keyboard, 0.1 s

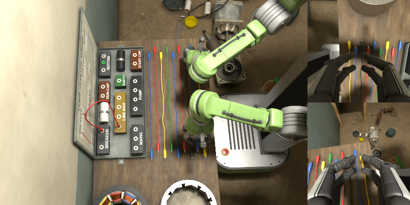R 150 1200 634, 2 76 65, 100 5 -8, 13, tips 18 -14 147, 18 14 147, -18 14 146, -18 -14 147. L 136 1176 277, 0 98 -17, -100 0 -2, 13, tips 18 15 147, 18 -14 147, -18 -15 147, -18 15 146. Base. Camera 1274, -2 94 33, 100 2 0

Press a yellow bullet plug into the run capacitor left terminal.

R> d2 f2 w3 q1 L> x1
